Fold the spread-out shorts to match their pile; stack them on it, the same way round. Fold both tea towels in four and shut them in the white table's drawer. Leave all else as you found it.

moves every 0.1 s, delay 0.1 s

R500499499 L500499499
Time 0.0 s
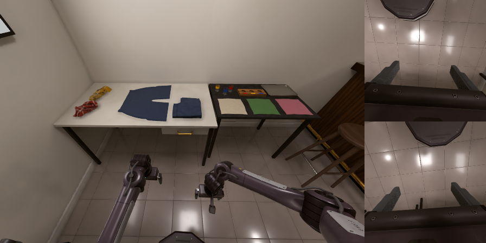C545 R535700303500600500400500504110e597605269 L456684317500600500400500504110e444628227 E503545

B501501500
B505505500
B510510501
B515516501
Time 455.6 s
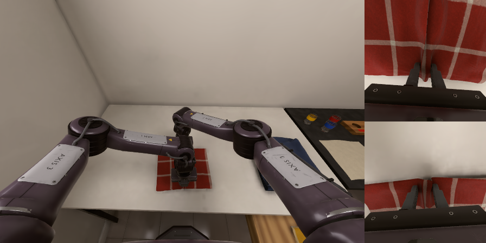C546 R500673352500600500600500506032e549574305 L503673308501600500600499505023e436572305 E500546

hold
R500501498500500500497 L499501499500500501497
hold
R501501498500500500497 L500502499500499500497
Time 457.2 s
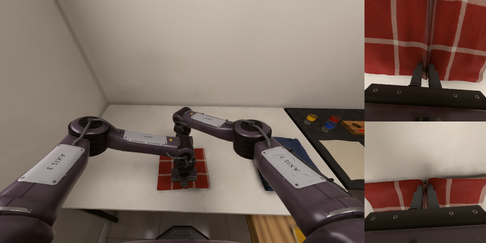C546 R500673352500600500600500506009e549575305 L503673309501600500600499506012e436572305 E500546

hold
hold
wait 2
R500501499500500500508
hold
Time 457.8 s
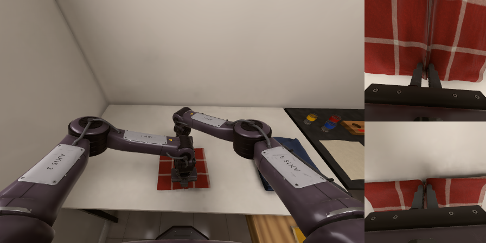C546 R500673352500600500600500506006e549575305 L503673309501600500600499506012e436572305 E500546

hold
hold
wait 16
R501500499501500500505 L499501499500500500497
L499501499500500500497
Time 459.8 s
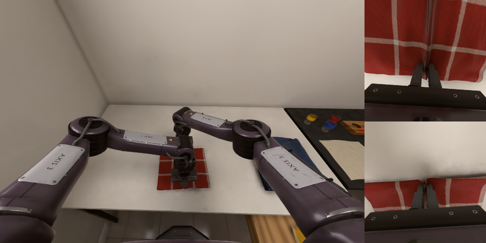C546 R500673352500600500600500506007e549575305 L503673309500600500600500506012e436572305 E500546

L500501498500500500497
hold
hold
L499501499500500501497
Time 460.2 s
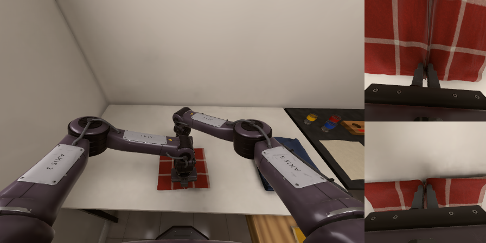C546 R500673352500600500600500506006e550574305 L503673308501600500600499506008e436572304 E500546

hold
hold
hold
R500498498500500500505 L500498498
R501495498 L500496498
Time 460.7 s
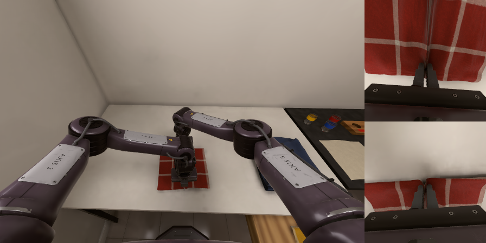C546 R500673352500600500600500506006e549574305 L503673308500600500600500506005e436572305 E500546

R501491499 L500492499
R501488499 L500489499
R501488498 L500488498
R501488499 L500488498
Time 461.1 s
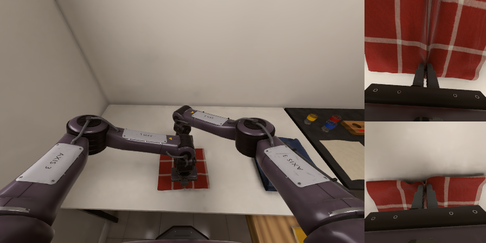C546 R500670352500600500600500506006e551573305 L502670308500600500600500506005e436571304 E500546

R500488499 L500489499
R500488499 L500489499
R500489499 L500489499
R500489499 L500488499
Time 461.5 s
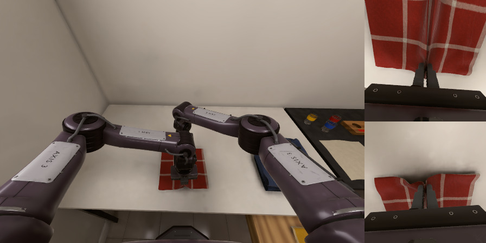C546 R500665352500600500600500506006e553571306 L502665308500600500600500506005e435568305 E500546

R501488498 L500488499e500490502
R501488498 L500489498e502486503
R501489499 L501489499e500487502
R500489499 L501489499e502487502
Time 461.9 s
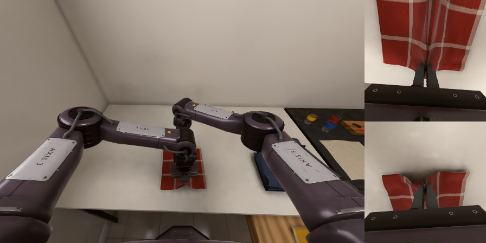C546 R500660352500600500600500506006e554568307 L502660308500600500600500506005e435564306 E500546

R500490499 L500491499
R500493498e498494501 L500494498
L500496499
hold
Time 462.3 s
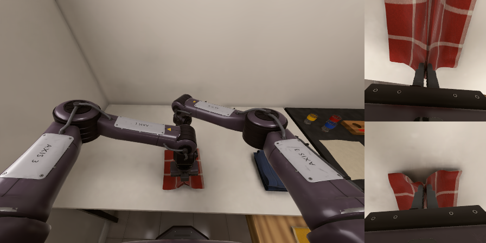C546 R500656352500600500600500506006e555566307 L503656308500600500600500506005e435560306 E500546

hold
hold
R501495499 L500495499
R501489499e499491501 L500490498e500489501
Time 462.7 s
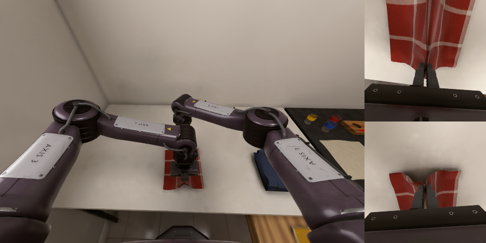C546 R500656352500600500600500506006e555565307 L502656308500600500600500506005e435560306 E500546

R500484498e499485502 L500485498e501481501
R500481498e500482501 L500482498e501481501
R501481499e498482502 L501480499e501480501
R500481499e498482501 L500481499e502479500
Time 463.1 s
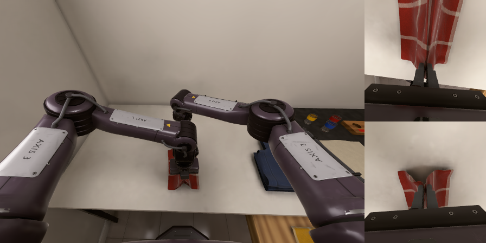C546 R500649352500600500600500506006e556559308 L502649308500600500600500506005e435553307 E500546

R500482499e496482502 L500483499e501482499
R500484499e497483500 L500484499e500483499
R500486498e498486501 L500485498e501482498
R500487498e498489500 L500487498e501484498
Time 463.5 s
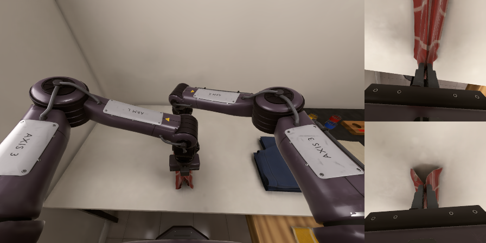C546 R500642352500600500600500506006e556551309 L502642308500600500600500506005e435544306 E500546

R500488498e499490500 L500489499
R500490497500501500500e497490499 L500491497500501500500
R500491495e500491499 L499491495
R500492491500501500500e503492499 L498492492500501500500
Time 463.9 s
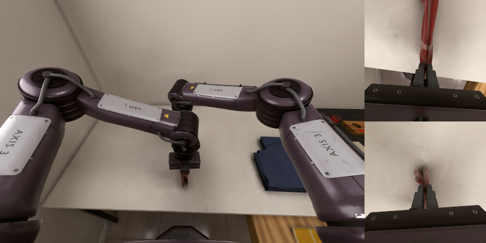C546 R500637351500600500600500505006e556545308 L502637307500600500600500505005e435539306 E500546

R500491489e503490499 L498491488500502500500
R500493485500502500500e502490499 L498493485
R500493482e505491499 L497493483500501500500e499489497
R499494481500501500500 L496494481500501500500e501484496
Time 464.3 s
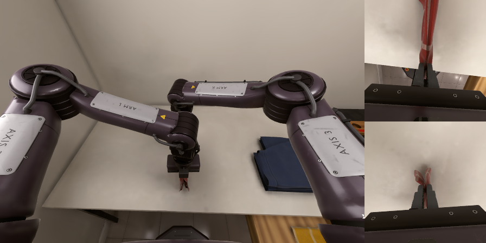C546 R500635347500600500600500503006e559541308 L502635303500600500600500503005e434538305 E500546

R499495479500501500500 L496495479500502500500
R499496479500502500500e505495499 L496496479
R499497482e503491498 L497498482500501500500
R500498487e502492498 L498499486
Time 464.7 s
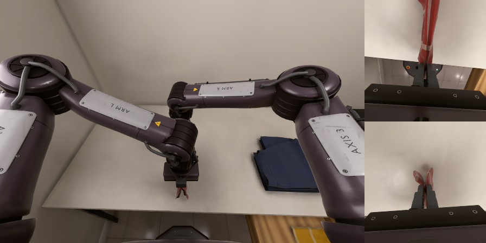C546 R499632338500600501600500501006e562538307 L500633294500600500600500501005e434533304 E500546

R500500492 L499499492
hold
hold
hold
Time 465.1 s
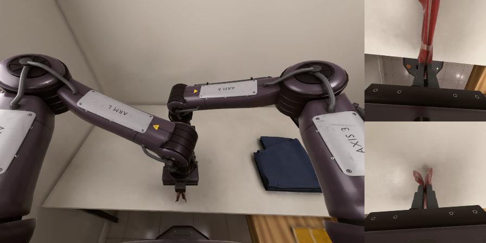C546 R500632335500600501600500501006e563536307 L499632292500600500600500501005e434533304 E500546

hold
hold
hold
hold
